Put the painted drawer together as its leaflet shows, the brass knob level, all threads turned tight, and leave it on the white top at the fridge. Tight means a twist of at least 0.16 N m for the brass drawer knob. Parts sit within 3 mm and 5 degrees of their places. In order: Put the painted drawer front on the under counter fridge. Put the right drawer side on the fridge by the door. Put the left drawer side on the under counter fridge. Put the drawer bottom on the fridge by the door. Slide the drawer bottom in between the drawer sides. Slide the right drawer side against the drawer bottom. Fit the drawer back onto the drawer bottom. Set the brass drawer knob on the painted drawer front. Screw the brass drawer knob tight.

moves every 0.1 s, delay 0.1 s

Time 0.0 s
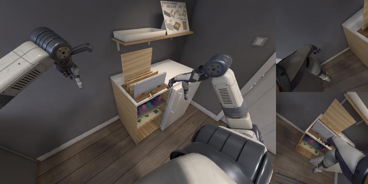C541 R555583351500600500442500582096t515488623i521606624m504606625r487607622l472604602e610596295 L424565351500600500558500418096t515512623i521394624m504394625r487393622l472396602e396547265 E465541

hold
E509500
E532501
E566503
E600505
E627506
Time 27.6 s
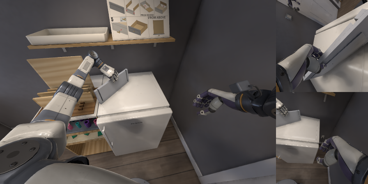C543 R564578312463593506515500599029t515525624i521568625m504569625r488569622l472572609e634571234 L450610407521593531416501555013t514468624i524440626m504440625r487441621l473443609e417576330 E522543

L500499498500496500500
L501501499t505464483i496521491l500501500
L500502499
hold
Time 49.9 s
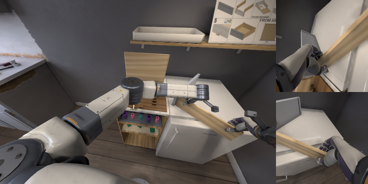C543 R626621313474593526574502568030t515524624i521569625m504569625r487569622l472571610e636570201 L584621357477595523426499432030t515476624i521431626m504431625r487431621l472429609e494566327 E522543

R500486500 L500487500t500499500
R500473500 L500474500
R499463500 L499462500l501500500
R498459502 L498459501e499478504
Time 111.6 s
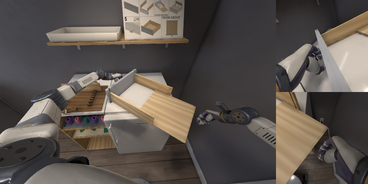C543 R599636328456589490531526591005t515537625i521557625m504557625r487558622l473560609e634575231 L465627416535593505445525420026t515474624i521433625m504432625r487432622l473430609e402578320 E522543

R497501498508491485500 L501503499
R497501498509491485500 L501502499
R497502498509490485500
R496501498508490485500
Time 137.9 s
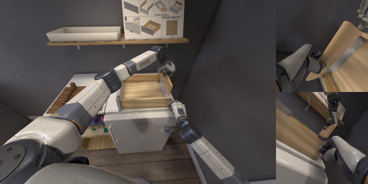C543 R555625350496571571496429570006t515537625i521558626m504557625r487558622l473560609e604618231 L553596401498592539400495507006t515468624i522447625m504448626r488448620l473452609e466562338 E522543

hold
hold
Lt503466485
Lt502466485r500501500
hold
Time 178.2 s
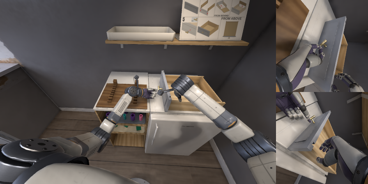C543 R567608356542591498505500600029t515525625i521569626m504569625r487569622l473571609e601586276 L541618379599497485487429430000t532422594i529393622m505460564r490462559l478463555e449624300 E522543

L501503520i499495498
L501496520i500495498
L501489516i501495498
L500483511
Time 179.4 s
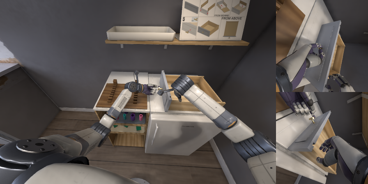C543 R567608356542591498505500600029t515525625i521569626m504569625r487569622l473571609e601586275 L540611380599497485487429430000t532422594i533384619m505460564r490462559l478463555e448623301 E522543

L500520495i497508503
L500521503i497504502
L500518511i497502500
L501513517i497500500
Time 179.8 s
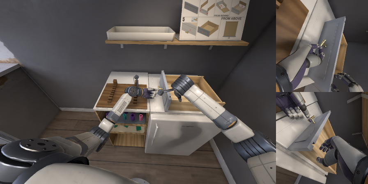C543 R567608356542591498505500600029t515525625i521569626m504569625r487569622l473571609e601586276 L540618379599497485487430430000t532422594i531396624m505460564r490462559l478463555e448624300 E522543

L501504519i497496498
L502497520i498494498
L501490517i500493498
L501484513
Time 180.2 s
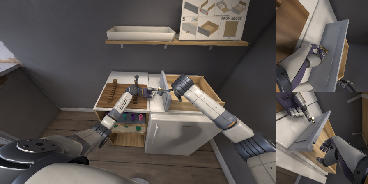C543 R567608356542591498505500600029t515525625i521569626m504569625r487569622l473571609e601586276 L541619386599497485487429431000t532422594i525395623m505460564r490462559l478463555e451621305 E522543

L500480506i502495498
L500479498i502497499
L499482489i502499499
L499487483i503502501
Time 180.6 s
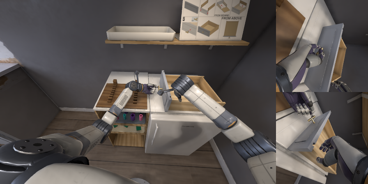C543 R567608356542591498505500600029t515525625i521569626m504569625r487569622l473571609e601586275 L541612387599497485487429431000t532422594i526385619m505460564r490462559l478463555e450619306 E522543

L499493485i503503501
L500497491i502506503
Li500504502
Li499505502
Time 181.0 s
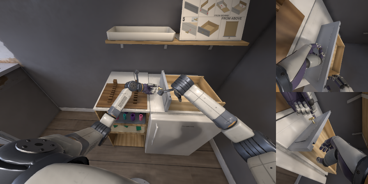C543 R567608356542591498505500600029t515525625i521569626m504569625r487569622l473571609e601586275 L541609383599497485487429430000t532422594i531387620m505460564r490462559l478463555e449621304 E522543

Li498505502
L500501498i498505502
L500504492i498504502
L500508487i497504501
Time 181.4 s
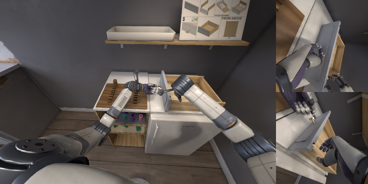C543 R567608356542591498505500600029t515525625i521569626m504569625r487569622l473571609e601586275 L541609382599497485487429430000t532422594i530390621m505460564r490462559l478463555e449621303 E522543

L500514486i497503501
L500517490
L500519498
L500519506i498498499
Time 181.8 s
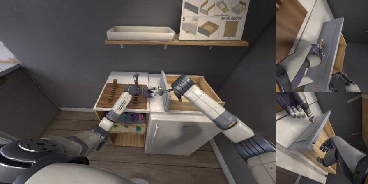C543 R567608356542591498505500600029t515525625i521569626m504569625r487569622l473571609e601586276 L541615378599497485487430430000t532422594i529395623m505460564r490462559l478463555e448624299 E522543

L500515513i498497499
L501510518i499496499
L501501520i500495498
L501495519i501494498
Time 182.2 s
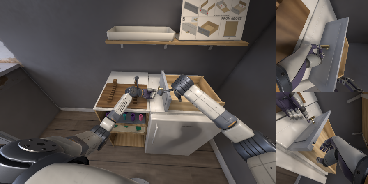C543 R567608356542591498505500600029t515525625i521569626m504569625r487569622l473571609e601586276 L541620383599497485487429431000t532422594i526394623m505460564r490462559l478463555e450622302 E522543

L501487516i502494498
L500482510
L500480503i503497499
L500481495i503500500
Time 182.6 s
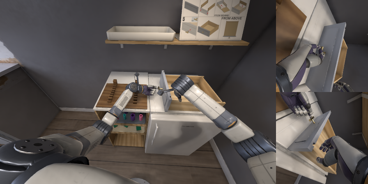C543 R567608356542591498505500600029t515525625i521569626m504569625r487569622l473571609e601586275 L541615388599497485487429431000t532422594i526387620m505460564r490462559l478463555e451619306 E522543

L500484488i503501500
L499489483i503504501
L499498480i502505502
L499505480
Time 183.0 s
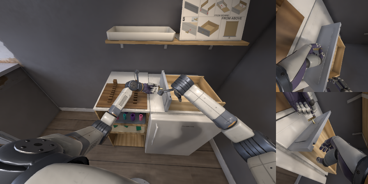C543 R567608356542591498505500600029t515525625i521569626m504569625r487569622l473571609e601586275 L541610383599497485487429431000t532422594i531385619m505460564r490462559l478463555e449621304 E522543

L499512484i498504502
L500517489i498506502
L500520497i497505502
L501521504
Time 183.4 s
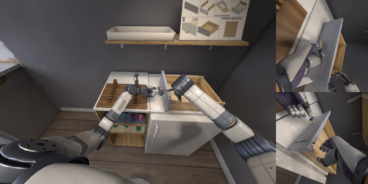C543 R567608356542591498505500600029t515525625i521569626m504569625r487569622l473571609e601586276 L540614378599497485487430430000t532422594i532392622m505460564r490462559l478463555e448624299 E522543

L501517512i497500500
L501511517i497497499
L501503519i497497499
L501496520i498494498
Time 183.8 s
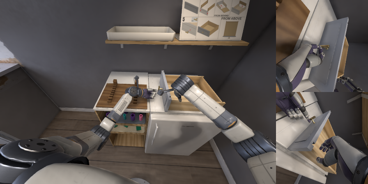C543 R567608356542591498505500600029t515525625i521569626m504569625r487569622l473571609e601586276 L541620382599497485487429431000t532422594i528397623m505460564r490462559l478463555e450622302 E522543

L501489516i500493498
L500483512i502493498
L500480504i502496499
L500480497
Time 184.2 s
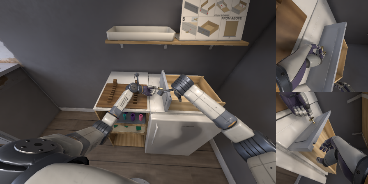C543 R567608356542591498505500600029t515525625i521569626m504569625r487569622l473571609e601586275 L541616388599497485487429431000t532422594i526388621m505460564r490462559l478463555e451619306 E522543

L500483488i502501500e492501499
L499488484i503502501
L499496480i503504502
L499502480
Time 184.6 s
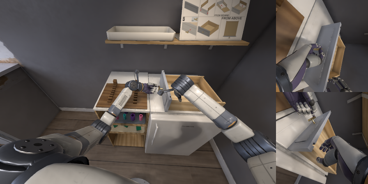C543 R567608356542591498505500600029t515525625i521569626m504569625r487569622l473571609e601586275 L541610384599497485487429430000t532422594i529384619m505460564r490462559l478463555e448621304 E522543

L500504486i500505502
Li498504502
Li498504501
Li497504501
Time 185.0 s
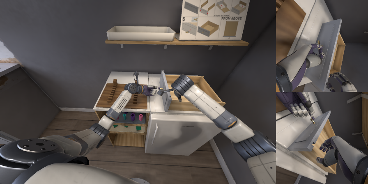C543 R567608356542591498505500600029t515525625i521569626m504569625r487569622l473571609e601586276 L541611379599497485487430430000t532422594i531388621m505460564r490462559l478463555e447622302 E522543

Li497504501
L500502498i496503501
L500505497
L500508496
